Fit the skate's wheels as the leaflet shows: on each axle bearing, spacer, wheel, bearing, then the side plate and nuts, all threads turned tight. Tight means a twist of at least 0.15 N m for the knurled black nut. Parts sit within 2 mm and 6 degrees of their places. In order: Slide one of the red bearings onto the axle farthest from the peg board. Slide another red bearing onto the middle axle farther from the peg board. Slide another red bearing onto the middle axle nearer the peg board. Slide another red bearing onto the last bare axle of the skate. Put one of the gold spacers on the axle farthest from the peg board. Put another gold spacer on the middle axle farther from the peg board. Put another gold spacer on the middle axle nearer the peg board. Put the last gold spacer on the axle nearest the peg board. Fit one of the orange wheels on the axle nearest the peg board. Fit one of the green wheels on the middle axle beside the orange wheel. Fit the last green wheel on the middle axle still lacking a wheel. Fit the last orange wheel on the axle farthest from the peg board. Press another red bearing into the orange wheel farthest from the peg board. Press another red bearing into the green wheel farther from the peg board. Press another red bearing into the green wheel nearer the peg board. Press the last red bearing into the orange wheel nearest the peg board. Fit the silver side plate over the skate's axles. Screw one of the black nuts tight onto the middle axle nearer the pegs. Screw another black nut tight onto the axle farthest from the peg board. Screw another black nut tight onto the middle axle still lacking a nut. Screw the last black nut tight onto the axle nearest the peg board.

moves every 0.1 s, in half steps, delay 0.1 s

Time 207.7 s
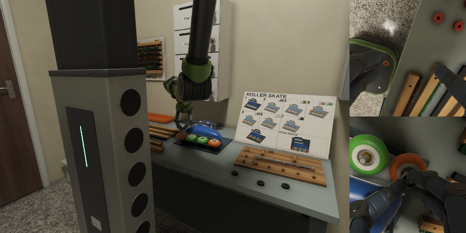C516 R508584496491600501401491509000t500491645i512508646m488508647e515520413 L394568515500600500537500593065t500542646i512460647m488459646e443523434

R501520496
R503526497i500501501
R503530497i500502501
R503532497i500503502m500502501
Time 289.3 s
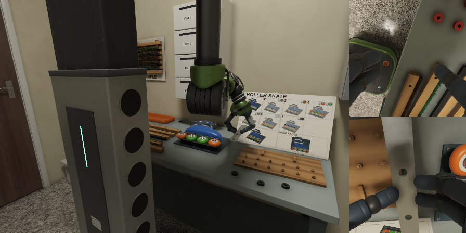C516 R567578456494600502409494542016t500482629i512515631m488515631e521525382 L394568515500600500537500593065t500542646i512460647m488459646e443523434

R429494531500422497500
R429496531501422496500
R429498531501422498500
R427500530501424498500
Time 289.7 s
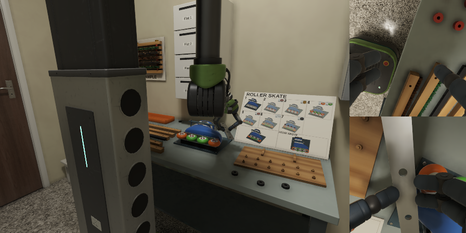C516 R556578461496600499400496503016t500482629i512515631m488515631e521525378 L394568515500600500537500593065t500542646i512460647m488459646e443523434

R430500530503424497500
R430502530504424498500
R431504528504426498500
R434504528503432500500
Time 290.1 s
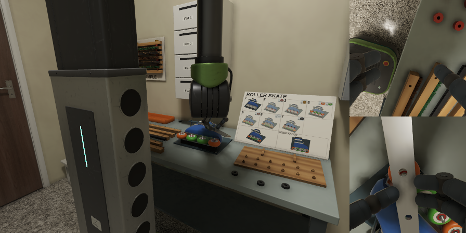C516 R544578466499600498409498458016t500482629i512515631m488515631e521524374 L394568515500600500537500593065t500542646i512460647m488459646e443523434

R438504526503438500500
R444506523503448500500
R447508523503454500500t500509494i500495498m500494498
R442514525503464500500
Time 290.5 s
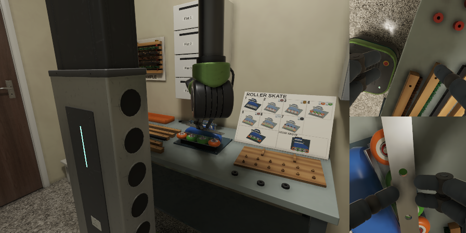C516 R534579471500600499430499429016t500482629i512515631m488515631e522524373 L394568515500600500537500593065t500542646i512460647m488459646e443523434

R438518526503472500500
R452516520502484501500
R475508511502492501500
R493502502
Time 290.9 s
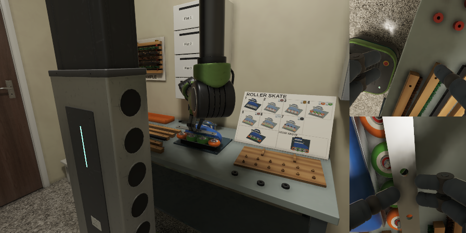C516 R524582475500600500442500419016t500483628i512516632m488516632e523524375 L394568515500600500537500593065t500542646i512460647m488459646e443523434

hold
hold
Rt500507496i500493496m500492496
hold
R501498498
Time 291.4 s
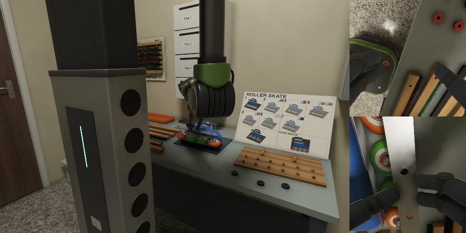C516 R524582475500600500442500419016t500483628i512516632m488516632e523524375 L394568515500600500537500593065t500542646i512460647m488459646e443523434

hold
hold
R509508508498500499500
R519518518
R522528527
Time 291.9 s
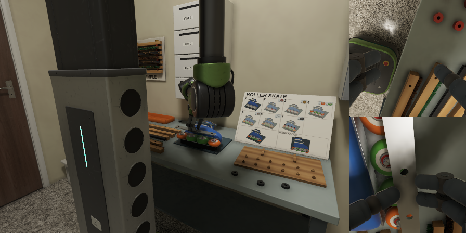C516 R524582475500600500442500419016t500483628i512516632m488516632e523524375 L394568515500600500537500593065t500542646i512460647m488459646e443523434

R522532527498500499500
R514532517
R508530506
R503528500
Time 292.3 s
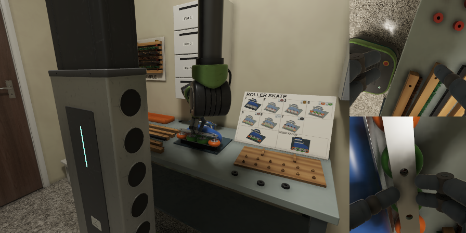C516 R528587480501600499442499419016t500483628i512516632m488516632e522525380 L394568515500600500537500593065t500542646i512460647m488459646e443523434

R500524497
R500516497
hold
Rt500507497m500492495
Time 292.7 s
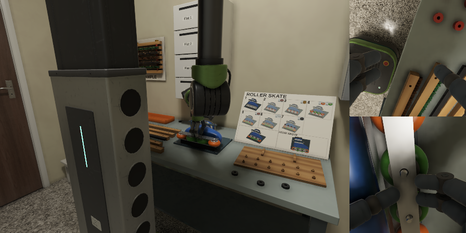C516 R528592480501600499442500419016t500483628i512516632m488516632e522525381 L394568515500600500537500593065t500542646i512460647m488459646e443523434

hold
hold
Rt500504498i500497498m500496498
Rt500500499i500500501m500500501
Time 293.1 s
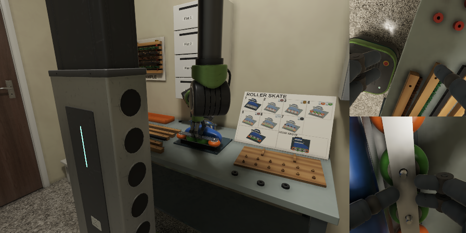C516 R528592480501600499442500419016t500482629i512515631m488515631e522525381 L394568515500600500537500593065t500542646i512460647m488459646e443523434

Rt500499500i500502501m500502501
Rt500497499i500504500m500504500
Rt500497500i500505500m500505500
hold
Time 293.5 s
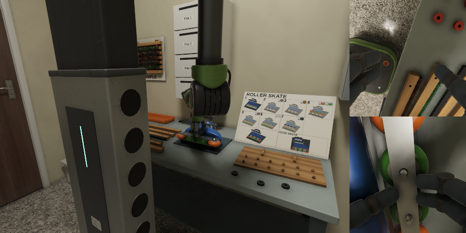C516 R528592480501600499442500419019t500481628i512518631m488517632e522525381 L394568515500600500537500593065t500542646i512460647m488459646e443523434

Rt500498501m500502500
hold
R501482498t500498501
R501448498
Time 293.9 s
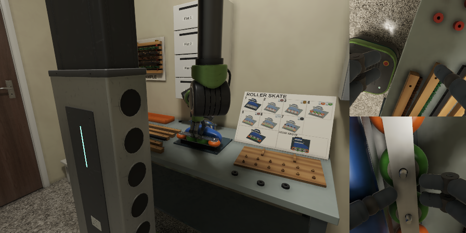C516 R528592480501600499442500419023t500480628i512520632m488520632e522525381 L394568515500600500537500593065t500542646i512460647m488459646e443523434

R515414492500508500500m500501500
R541388477500524500500t500501500i500500499m500501499
R566392453500548500500m500500499
R582414428500574500500t500500501
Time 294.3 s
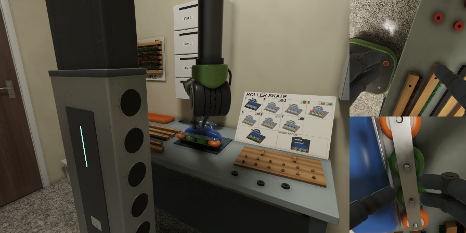C516 R534575477501600499433500426024t500479629i512520631m488521631e522525378 L394568515500600500537500593065t500542646i512460647m488459646e443523434

R587440406500594500500t500500501
R589458395498604499500
R591468383498606499500
R592474376498608499500
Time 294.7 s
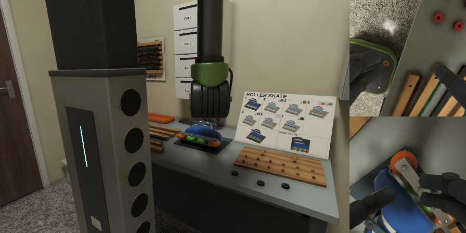C516 R549567461500600500404499473024t500479629i512520631m488520631e521524372 L394568515500600500537500593065t500542646i512460647m488459646e443523434

R594480365500606497500
R596484359500604497500
R597488354498596499500
R597490352498588499500
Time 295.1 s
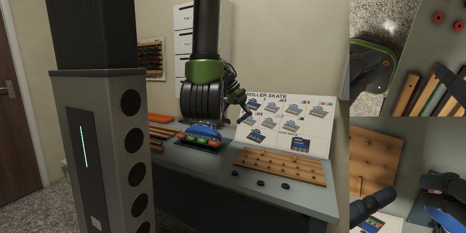C516 R563564441500600501403499526024t500479629i512520631m488520631e516523367 L394568515500600500537500593065t500542646i512460647m488459646e443523434

R594494349497580497500
R593498348497572497500
R591500346497562497500
R589504345498552499500
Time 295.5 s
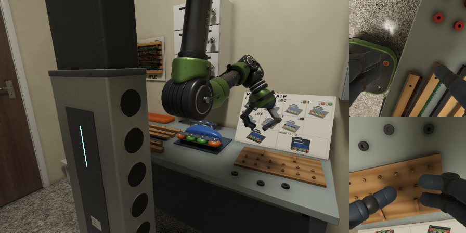C516 R579562416499600501425499566024t500479629i512520631m488520631e507522367 L394568515500600500537500593065t500542646i512460647m488459646e443523434

R585508341498542499500
R581512340497534497500
R571516345497524497500
R558522358497514497500
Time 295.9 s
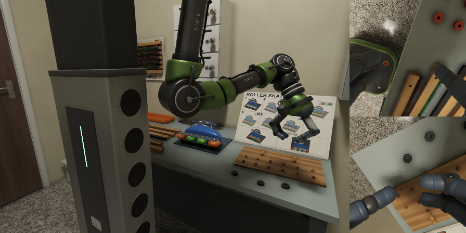C516 R593564390500600501444499583024t500479629i512520631m488520631e503522376 L394568515500600500537500593065t500542646i512460647m488459646e443523434

R539522389
R520516433
hold
hold
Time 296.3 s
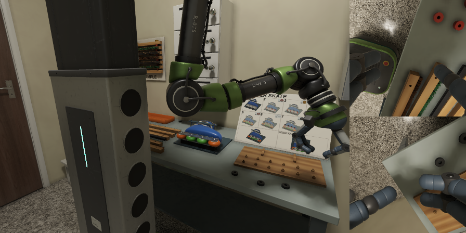C516 R600567373500600500447500585024t500479629i512520631m488520631e505523383 L394567515500600500537500593065t500542646i512460647m488459646e443523434

hold
hold
hold
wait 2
R500500500
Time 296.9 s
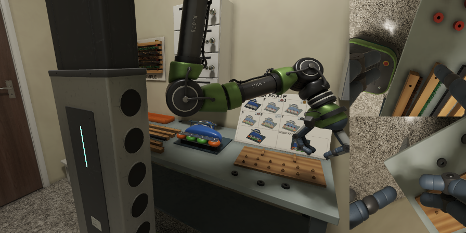C516 R600567373501600500447501585024t500479629i512520631m488520631e505523383 L394568515500600500537500593065t500542646i512460647m488459646e443523434

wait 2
B504499499
B516498499
B531496498
B543495498
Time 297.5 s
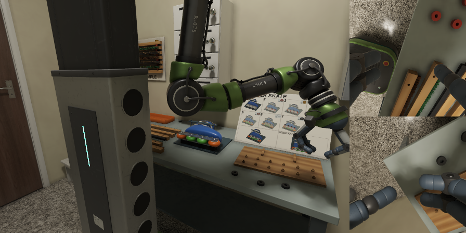C516 R602566375501600500447500585024t500479629i512520631m488520631e509523387 L397567518501600501537499593065t500542646i512460647m488459646e447523438

B547494497
B542495498
B529497498
R492498491
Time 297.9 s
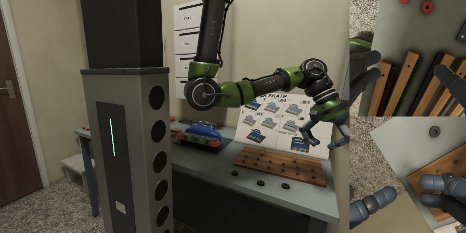C516 R616568390500600499448501585024t500479629i512520631m488520631e520523400 L412568534499600499537501593065t500542646i512460647m488459646e458523451

hold
hold
hold
hold
